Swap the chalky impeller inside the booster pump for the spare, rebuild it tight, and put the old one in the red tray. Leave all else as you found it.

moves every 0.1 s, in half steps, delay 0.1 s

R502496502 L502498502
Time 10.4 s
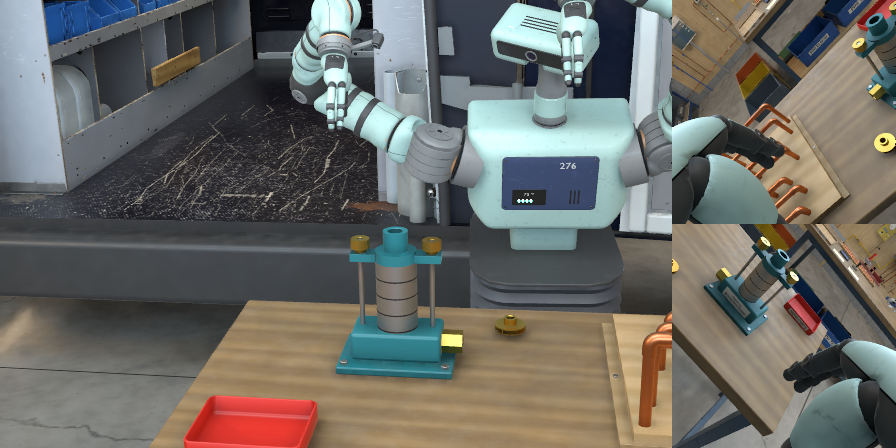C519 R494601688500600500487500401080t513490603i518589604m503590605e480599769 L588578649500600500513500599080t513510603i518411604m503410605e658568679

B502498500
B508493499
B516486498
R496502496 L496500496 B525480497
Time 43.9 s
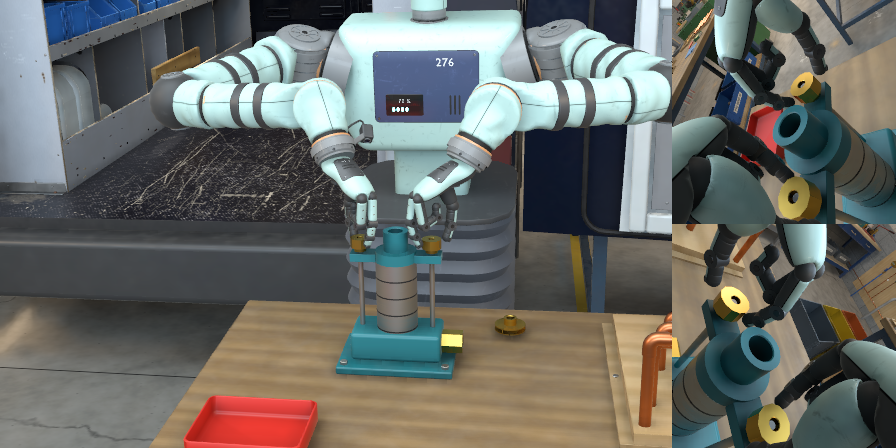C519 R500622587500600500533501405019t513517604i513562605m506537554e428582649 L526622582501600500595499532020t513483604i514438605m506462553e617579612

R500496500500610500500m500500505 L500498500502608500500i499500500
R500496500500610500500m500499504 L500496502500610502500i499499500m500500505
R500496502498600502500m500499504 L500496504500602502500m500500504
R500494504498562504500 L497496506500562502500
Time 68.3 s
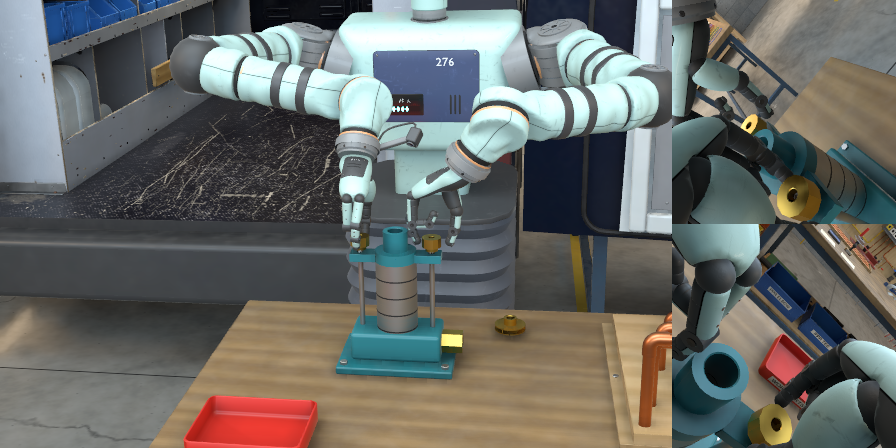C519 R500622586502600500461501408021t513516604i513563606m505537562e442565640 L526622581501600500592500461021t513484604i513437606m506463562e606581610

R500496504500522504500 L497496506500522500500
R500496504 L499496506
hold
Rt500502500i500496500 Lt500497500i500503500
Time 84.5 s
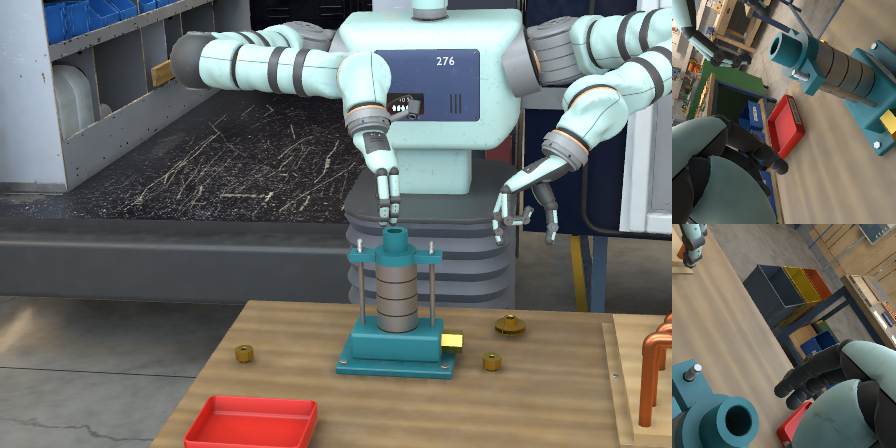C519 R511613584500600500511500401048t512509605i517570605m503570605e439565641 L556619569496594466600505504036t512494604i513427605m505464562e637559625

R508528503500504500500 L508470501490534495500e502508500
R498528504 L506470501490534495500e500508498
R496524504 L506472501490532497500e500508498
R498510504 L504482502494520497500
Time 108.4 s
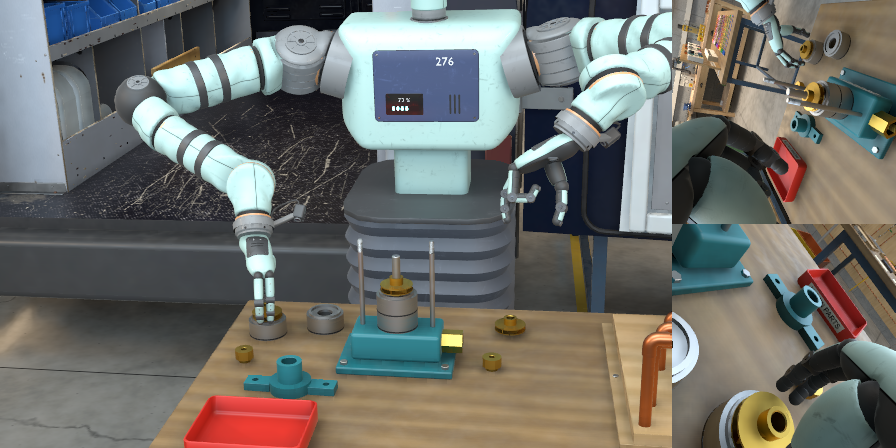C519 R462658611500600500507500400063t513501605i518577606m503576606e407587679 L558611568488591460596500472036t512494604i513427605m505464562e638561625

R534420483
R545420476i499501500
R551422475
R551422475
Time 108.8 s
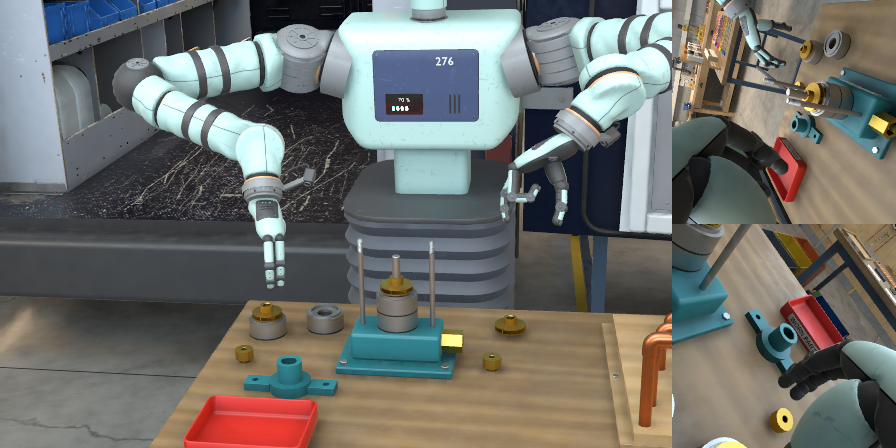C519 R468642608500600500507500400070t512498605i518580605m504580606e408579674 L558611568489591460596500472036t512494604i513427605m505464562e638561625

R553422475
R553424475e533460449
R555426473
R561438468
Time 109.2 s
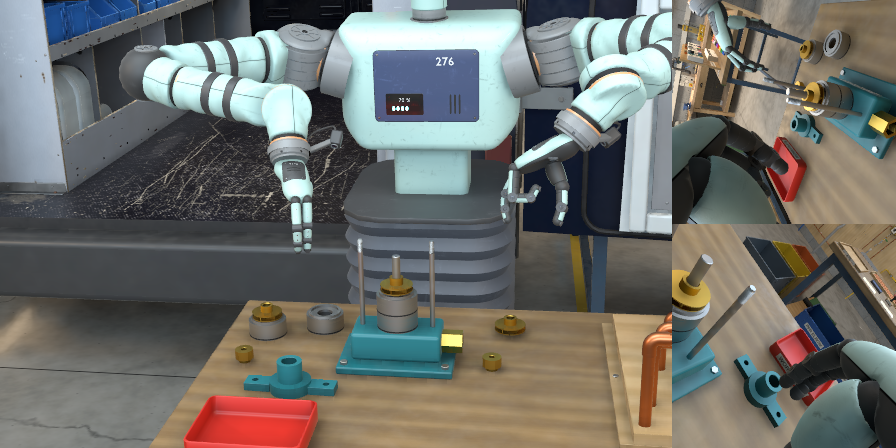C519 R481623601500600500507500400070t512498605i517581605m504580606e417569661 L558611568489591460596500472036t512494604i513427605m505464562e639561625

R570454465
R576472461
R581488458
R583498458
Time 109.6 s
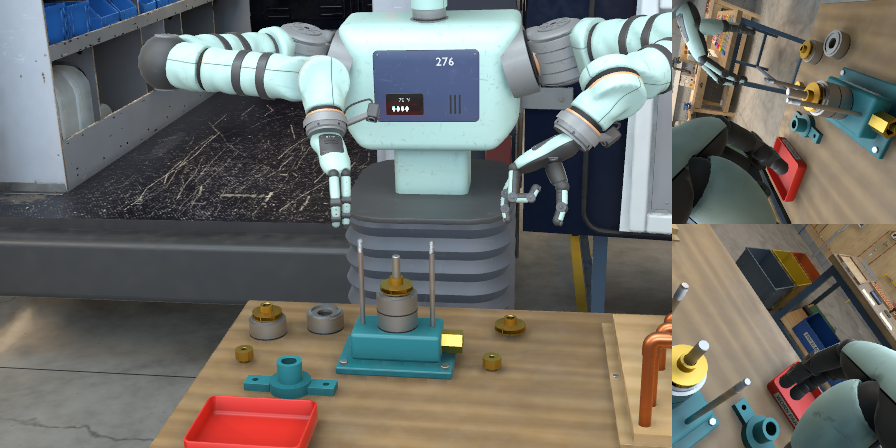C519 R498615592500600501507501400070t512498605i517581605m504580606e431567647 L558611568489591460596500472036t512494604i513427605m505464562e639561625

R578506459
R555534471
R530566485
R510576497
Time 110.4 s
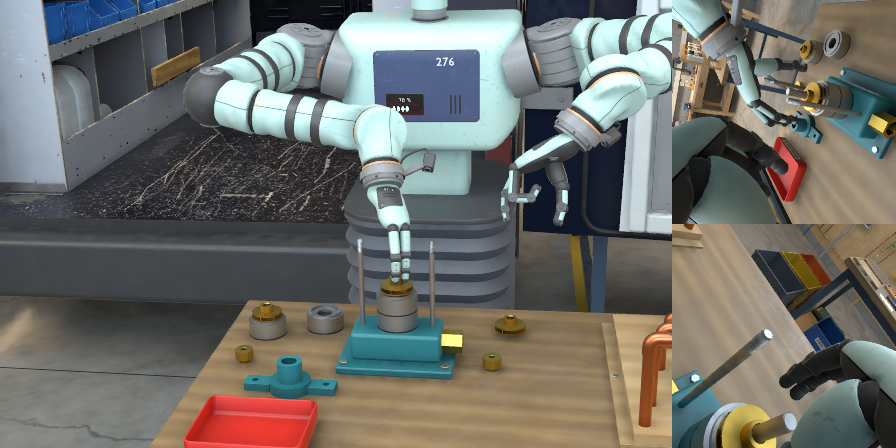C519 R513635584500600500507500400070t512498605i517581605m504580606e444580638 L558611568488591460596500472036t512494604i513427605m505464562e639561625

R498542502
R498522502
hold
hold
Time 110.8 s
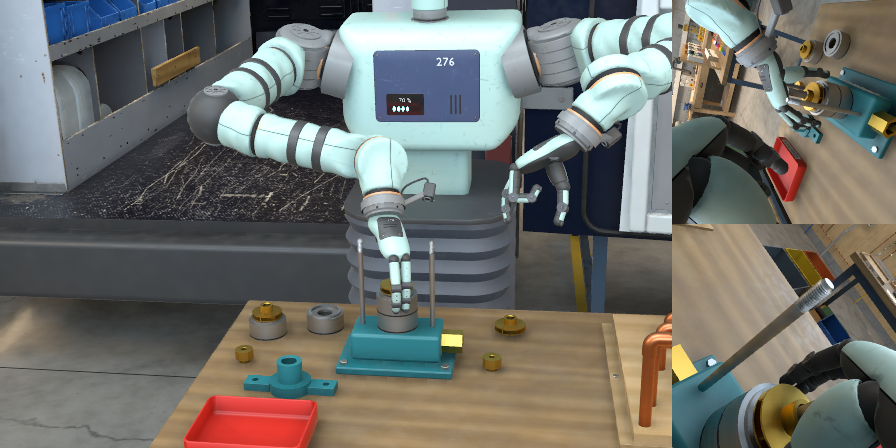C519 R513645583500600500507500400070t512498605i517581605m504580606e444587639 L559611568488591460596500472036t512494604i513427605m505464562e639561626

R500496504
Rt500502500i500498500m500498500
Rt500507500i500492500m500492500
Rt500511500i500489500m500489500
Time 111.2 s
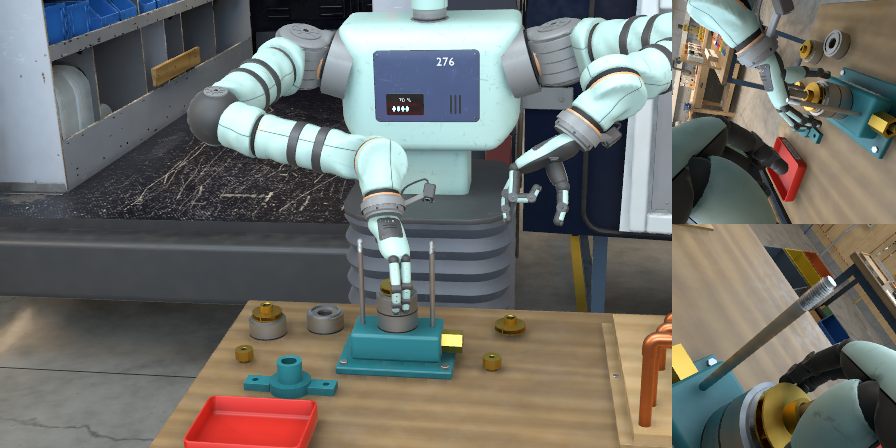C519 R513645584500600500507500400068t513499605i517580606m504579606e444587639 L559611568488591460596500472036t512494604i513427605m505464562e639561626

Rt500507500i500494500m500497500
Rt500503500i500499500m500500499
Rt500509500i500496500m500499499
Rt501516499i500491500m500495499
hold
Rt501517498i500488499m500492499
R498496502t501518498i500488499
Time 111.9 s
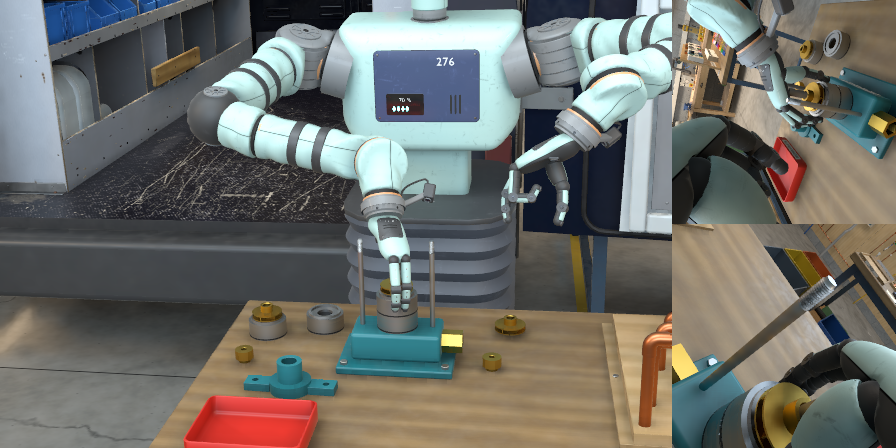C519 R513645584500600500507500400054t513507605i518572606m504573605e444587639 L559611568488591460596500472036t512494604i513427605m505464562e639561625

R496496504
hold
hold
hold
R500476502
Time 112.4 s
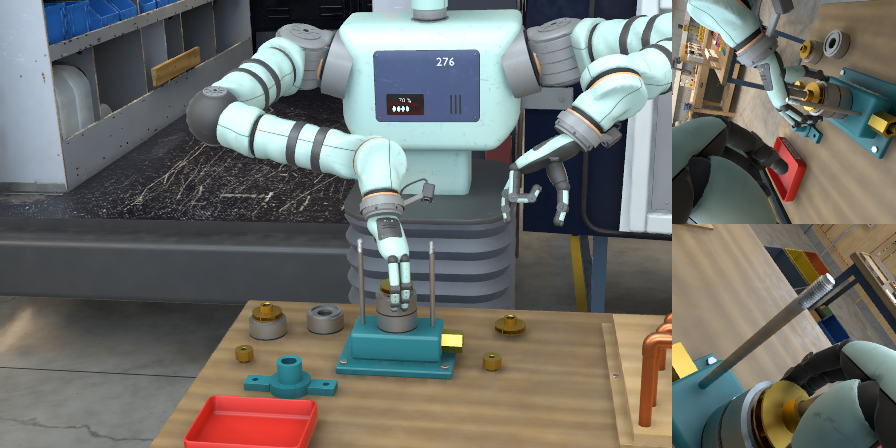C519 R513645584500600500507500400053t513506605i518572605m504572605e444587639 L559611568488591460596500472036t512494604i513427605m505464562e639561626

R500456502
R500442502
R500434504
R498430504
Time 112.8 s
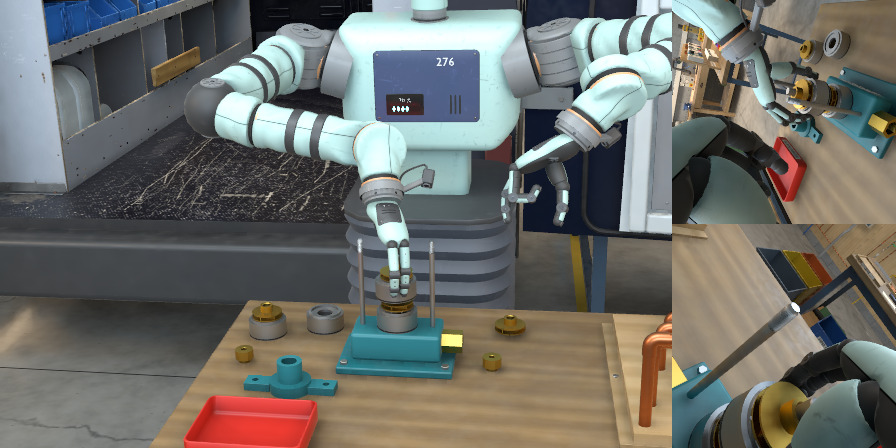C519 R513636584500600500507500400053t513506605i518572605m504572605e443580639 L559612568488591460596500472036t512494604i513427605m505464562e639561626

R498430502
R500434502
R496434504e496456504
R479428506
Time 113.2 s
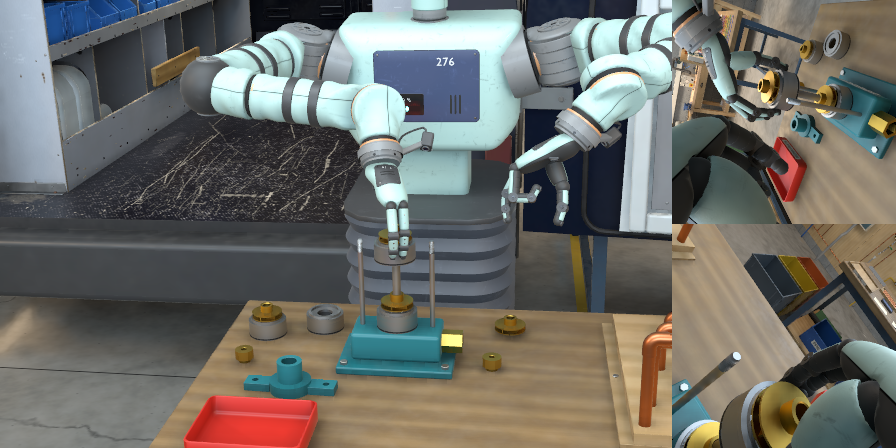C519 R513621584500600500507500400053t513506605i518572605m504572605e442571639 L559611568488591460596500472036t512494604i513427605m505464562e639561626

R457428510
R428454517
R405484523
R399504522
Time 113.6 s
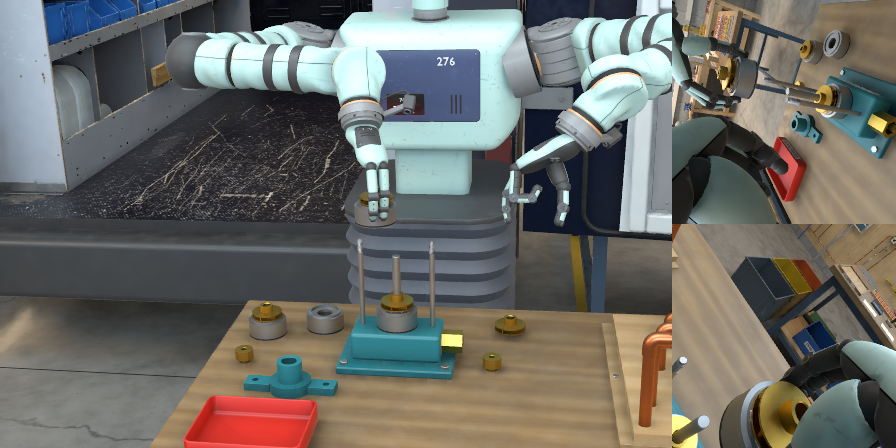C519 R501610586500600500507500400053t513506605i518572605m504572605e430565647 L559612568488591460596500472036t512494604i513427605m505464562e639561626

R404520521
R424548517
R446574513
R463588510
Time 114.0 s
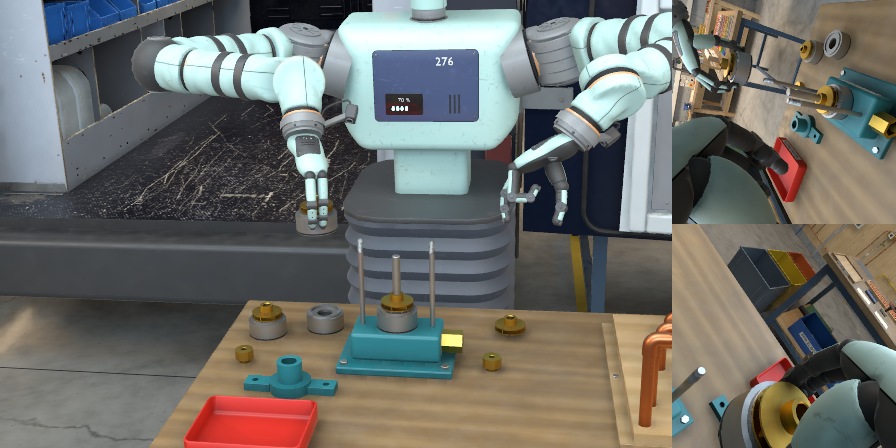C519 R483616589501600500507500400053t513506605i518572605m504572605e420569656 L558611568488591460596500472036t512494604i513427605m505464562e639561626

R471594507
R475596508
R477596508
R483594506
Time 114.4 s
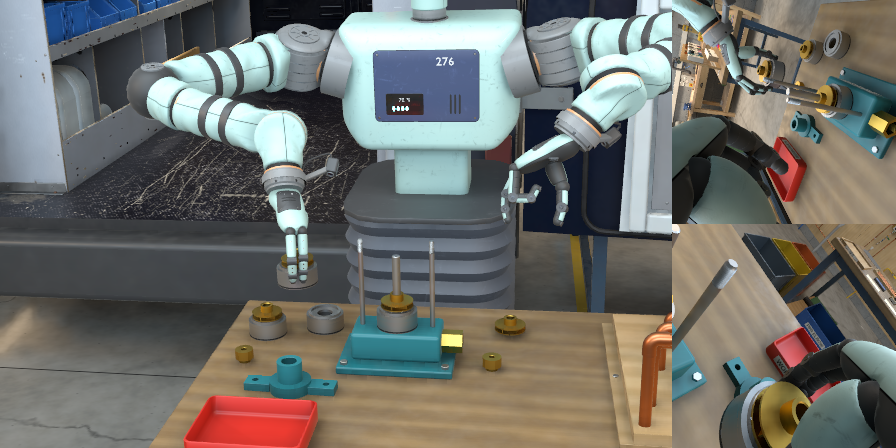C519 R476638591500600500507500400053t513506605i518572605m504572605e417581661 L558611568488591460596500472036t512494604i513427605m505464562e639561625

R489590505
R496572504
R500550504
R502524502
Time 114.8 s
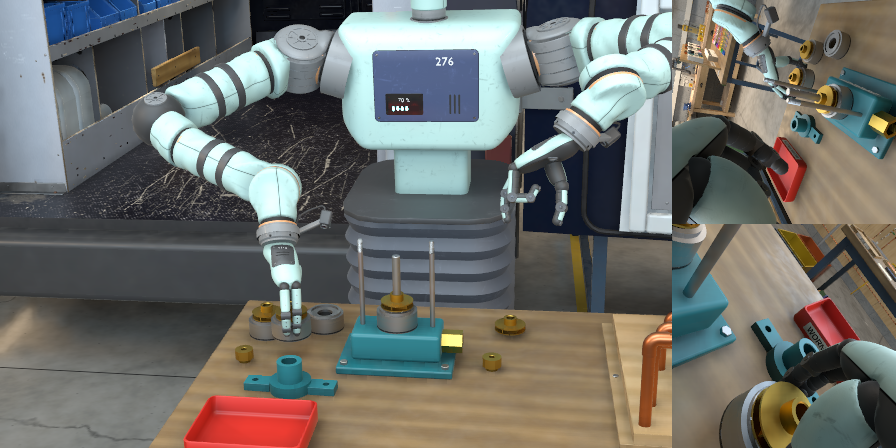C519 R473658591500600500507500400053t513506605i518572605m504572605e418594663 L558611568489591460596500472036t512494604i513427605m505464562e639561625

hold
hold
hold
hold
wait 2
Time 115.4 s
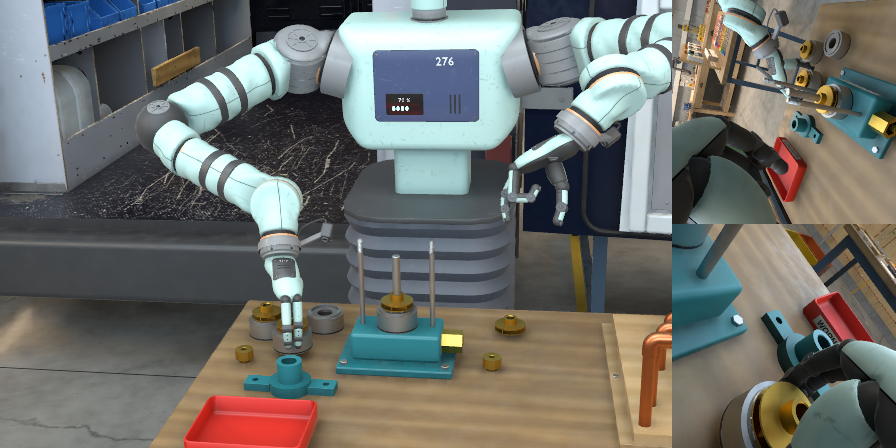C519 R473662591500600500507500400053t513506605i518572605m504572605e418596663 L558611568488591460596500472036t512494604i513427605m505464562e639561625

R502494502
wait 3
R500502502e503498494
R500510502e505502494
R500512502
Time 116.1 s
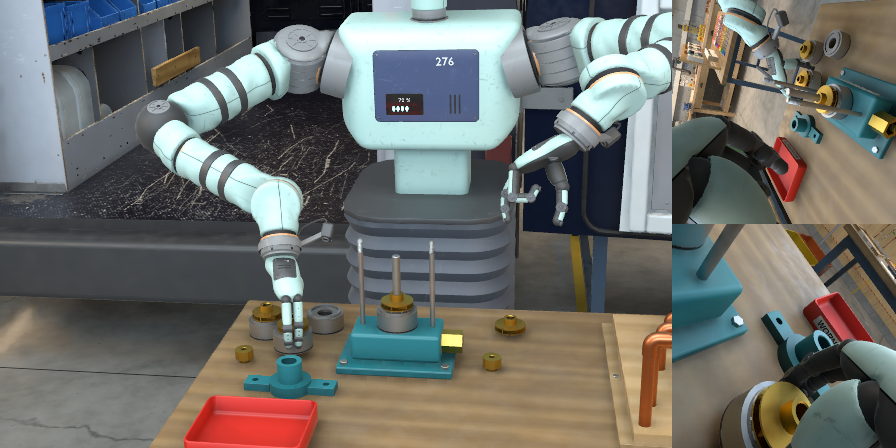C519 R473663591500600500507500400053t513506605i518572605m504572605e419596662 L558612568488591460596500472036t512494604i513427605m505464562e639561625

R500510502 L500496502
hold
R502498502t499518498i498488499m501493499
hold
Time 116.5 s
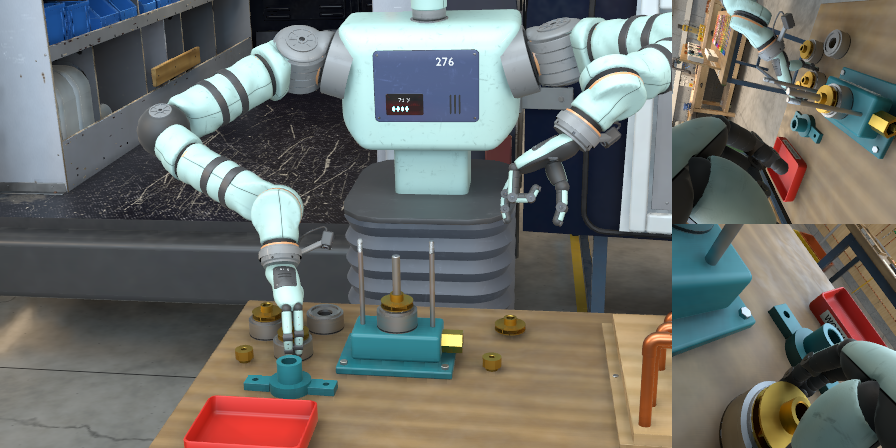C519 R473665591500600500507500400053t513506605i518572605m504572605e419597662 L558611568488591460596500472036t512494604i513427605m505464562e639561625

hold
hold
R500496502500498500500e503530512
Re505562527
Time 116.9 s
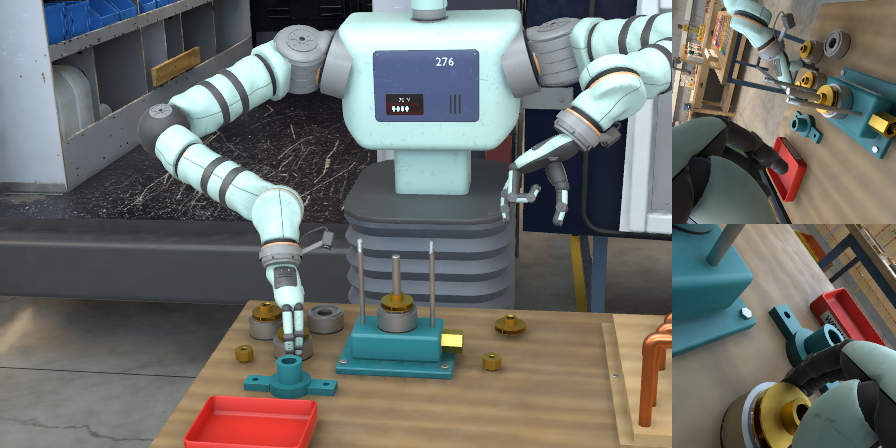C519 R474665591500600500507500400053t512506605i517572605m504572605e419600664 L558611568488591460596500472036t512494604i513427605m505464562e638561625

R500496504e511572531
Rt502518498e519576532
Re529578533
Re537578532
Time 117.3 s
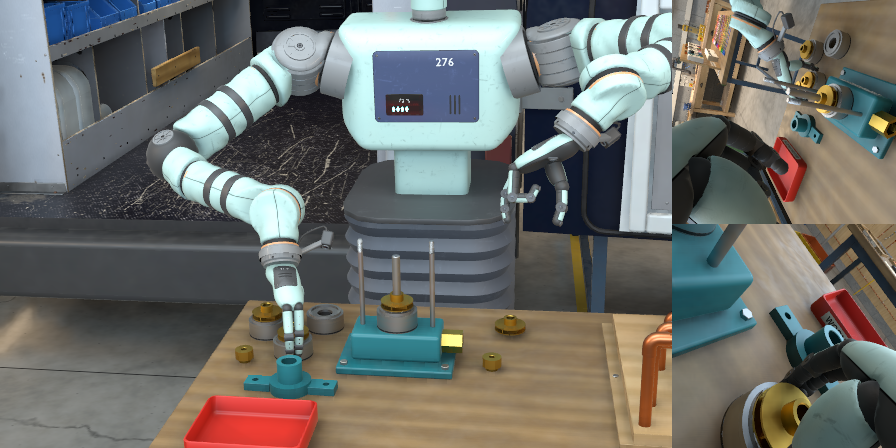C519 R474665591500600500508500400053t512506605i517572605m504572605e421612669 L558611568488591460596500472036t512494604i513427605m505464562e639561625

Re545576529
Re544564522
hold
hold
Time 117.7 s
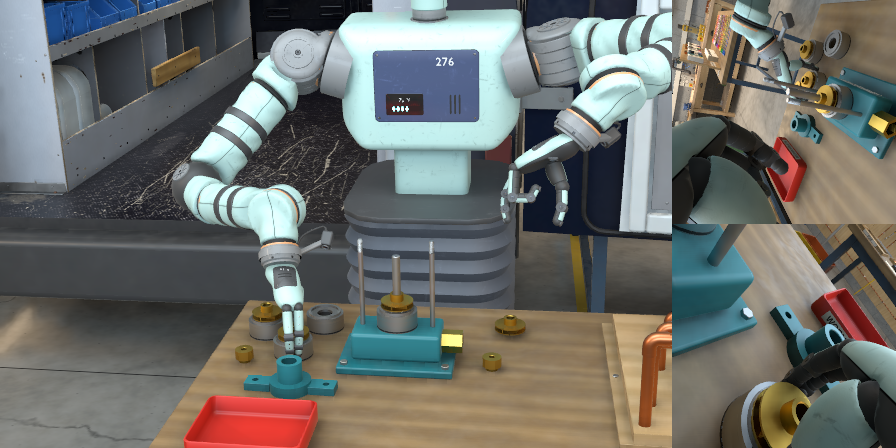C519 R473665591500600500508500400053t513506604i517572605m504572605e430628676 L558611568488591460596500472036t512494604i513427605m505464562e638561625

hold
R500496502t500513500i500492500m500495500
R500496502500502500500t500504500i500498500m500499500
Rt500499500i500501500m500501500
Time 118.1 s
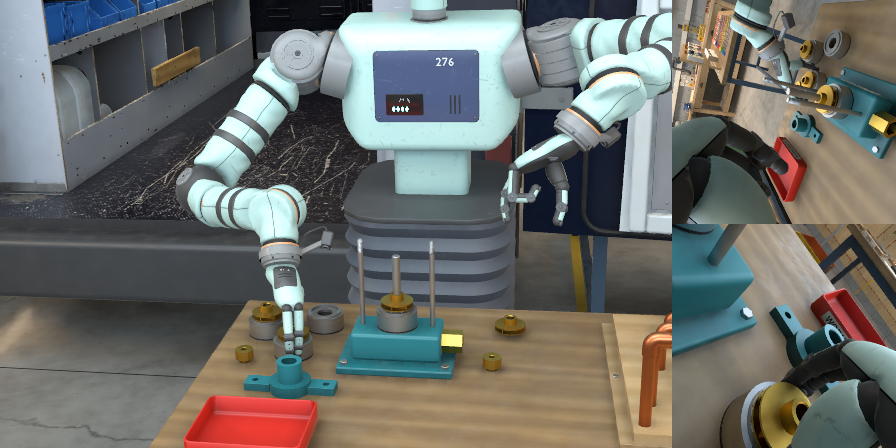C519 R473665591500600500507500400054t513506605i517572605m504572605e430629676 L558611568488591460596500472036t512494604i513427605m505464562e638561625

R500494502t500499500i500501500m500501500
R500478502t500498500i500502500m500502500
R500460502t500498500i500502500m500503500
R500448502t500495500i500505500m500505500
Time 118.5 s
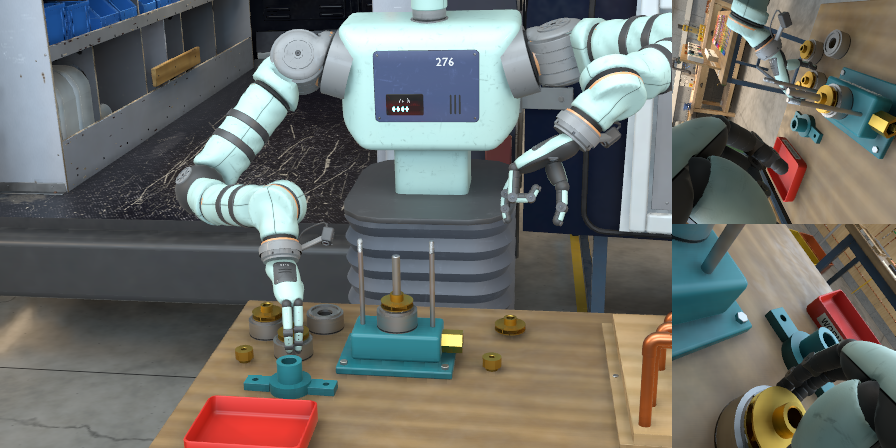C519 R473662591500600500507500400058t513504605i517574605m504574605e430628676 L558611568488591460596500472036t512494604i513427605m505464562e638561625

R500442502498496500500t500496500m500504500
R502438502496488504500t500498500
R502442504493480507500
R500446504489472511500
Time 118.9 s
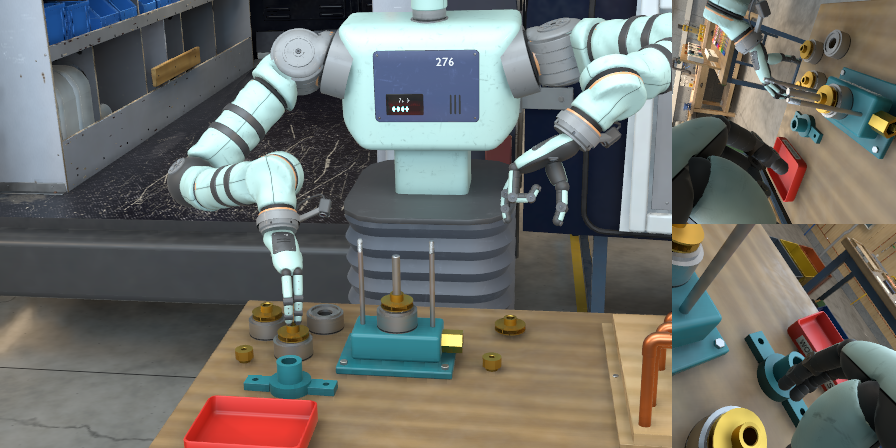C519 R474650591498600498513498401066t513500605i517578605m504579605e427624673 L558611568488591460596500472036t512494604i513427605m505464562e638561625

R502450504487470511500
R505452507489470511500
R507452509489468511500
R515456515489468511500
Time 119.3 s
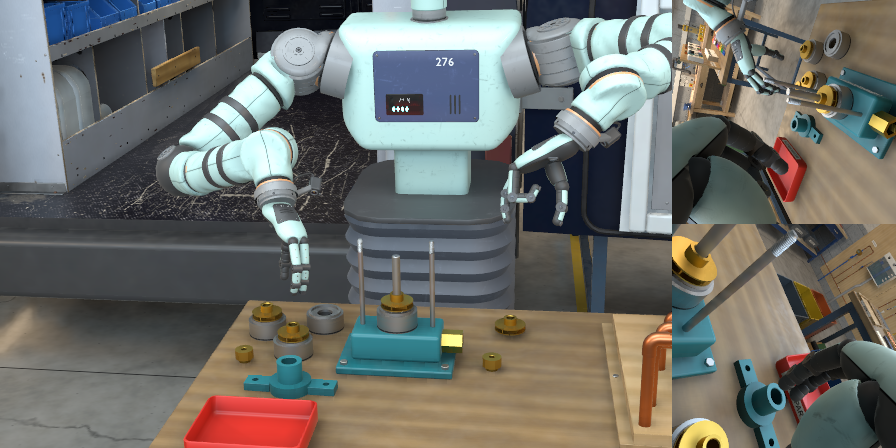C519 R474639592491599487536491407066t512500605i517578605m504579605e423618673 L558611568488591460596500472036t512494604i513427605m505464562e638561625

R522464522489470511500
R528474527487470509500e495498508
R531482531487468509500e499504510
R535488534489468511500
